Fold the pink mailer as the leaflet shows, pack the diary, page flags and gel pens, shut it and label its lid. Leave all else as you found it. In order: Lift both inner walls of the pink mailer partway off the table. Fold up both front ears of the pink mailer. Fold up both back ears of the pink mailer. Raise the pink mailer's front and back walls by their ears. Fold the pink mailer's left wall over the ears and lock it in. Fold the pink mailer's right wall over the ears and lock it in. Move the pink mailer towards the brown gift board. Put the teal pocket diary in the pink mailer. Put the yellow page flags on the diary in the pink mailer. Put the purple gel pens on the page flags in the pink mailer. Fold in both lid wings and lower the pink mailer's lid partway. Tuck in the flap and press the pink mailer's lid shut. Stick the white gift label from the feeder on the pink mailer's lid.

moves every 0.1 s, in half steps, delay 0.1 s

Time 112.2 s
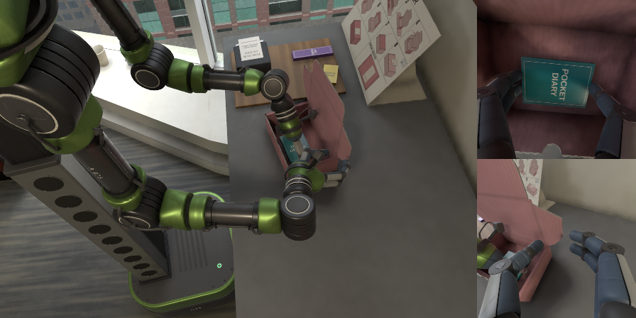C557 R541702380568541561567501425040t500471645i512528647m488528647e429677344 L521740419516598507528503404100t500558645i512441646m488442646e423675448

L498496500t500501500i500499500m500499500
L498492500t500502500i500498500m500498500
L498482500t500503500i500497500m500497500
L498468502t500504500i500496500m500496500
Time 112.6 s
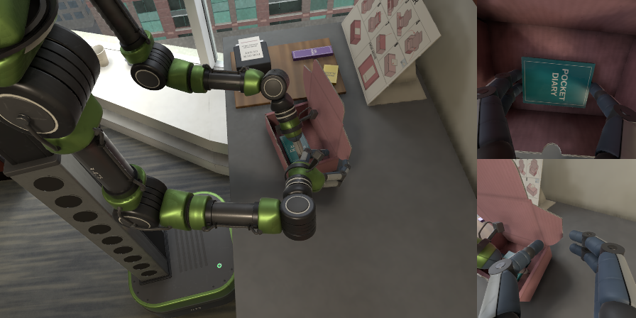C557 R541702380568541561567501425040t500471645i512528647m488528647e429677344 L521740419516598507528503404104t500561645i512440646m488440646e422675448

L498442502t500508500i500494500m500493500
L498418502t500506500m500496500
L498400502
L493390505500500498500
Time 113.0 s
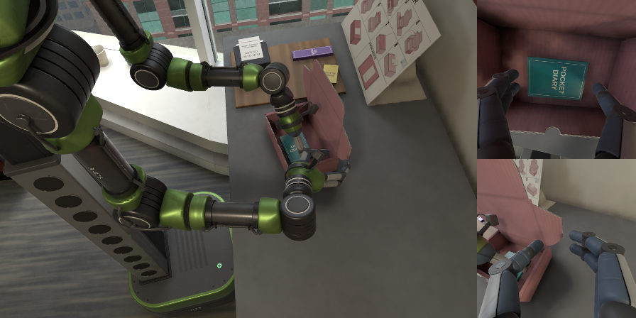C557 R541702380568541561567501425040t500471645i512528647m488528647e429677344 L521730419516598507528503404117t500568645i512434646m488433646e422675448

L476386517498494489500t500500501
L454382533496488481500
L434384550495480474500
L424384560494476470500t500499500
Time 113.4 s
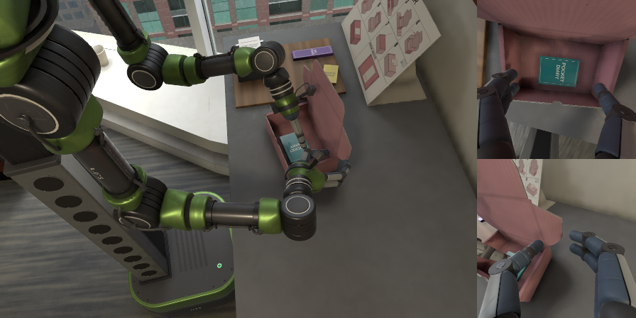C557 R541702380568541561567501425040t500471645i512528647m488528647e429677344 L517712422522597507532499405118t500568646i512433646m488434646e414676450

L422386569494470470500
L427388575494466470500
L438392583494462472500
L449402587493458474500
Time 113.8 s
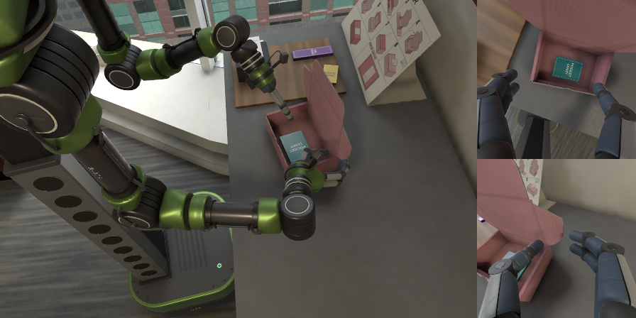C557 R540702380568541561567501425040t500471645i512528647m488528647e429677344 L506694432536593508546490412117t500567645i512433646m488434646e396676453

L466416593492456478500
L484432595493454482500
L508452600493452486500
L530474602494450491500
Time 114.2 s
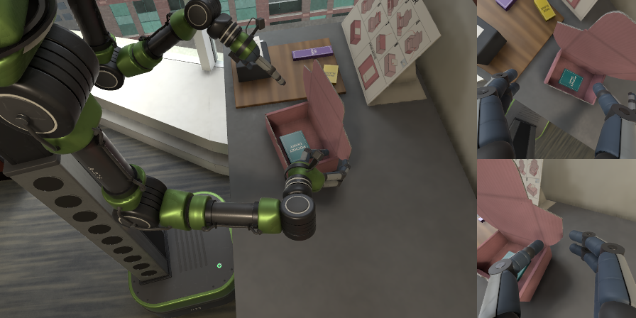C557 R540702380568541561567501425040t500471645i512528647m488528647e429677344 L501681447545588514564480426117t500567645i512433646m488434646e389676451

L556498604493452494500
L577522602492454500500
L594540597493458505500
L604554589492464509500
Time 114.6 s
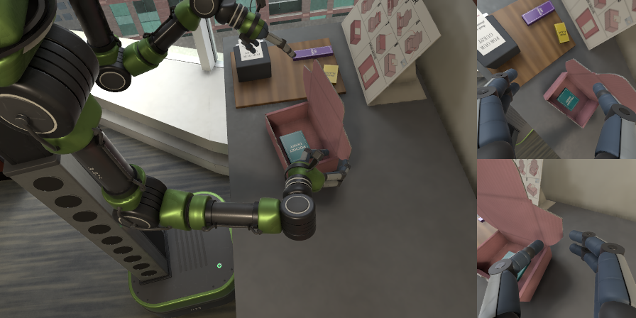C557 R541702380568541561567501425040t500471645i512528647m488528647e429677344 L510681464542588521580475446117t500567645i512433646m488434646e399677451

L608564580493470513500
L612570572493474515500
L613576565492478519500
L614580561493480523500
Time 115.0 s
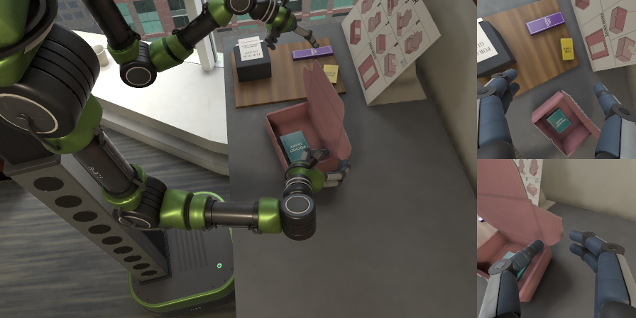C557 R541702380568541561567501425040t500471645i512528647m488528647e429677344 L527691477531592524590479462117t500567645i512433646m488434646e418676455

L615582557492482529500
L614584552491484533500
L607588547491486533500
L594594540491490531500
